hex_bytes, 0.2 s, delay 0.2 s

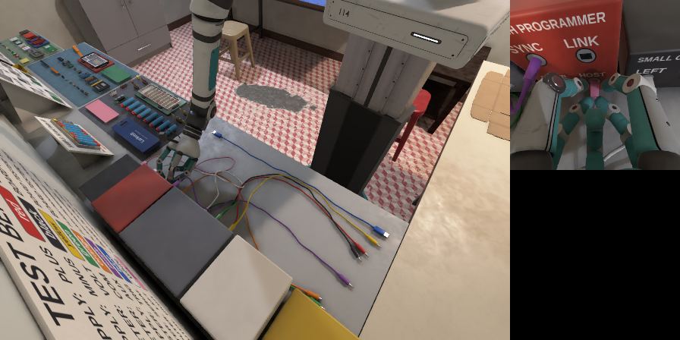R -288 629 438, -42 56 -72, -11 75 65, 22, tips 0 -29 147, 27 -9 146, 4 6 145, 12 -17 93, -8 -3 146. Base. Camera 669, -2 80 60, 100 3 0

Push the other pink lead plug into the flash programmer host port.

800800800800800800DF38008008008008008008008008008008008007EE80D80A800800800
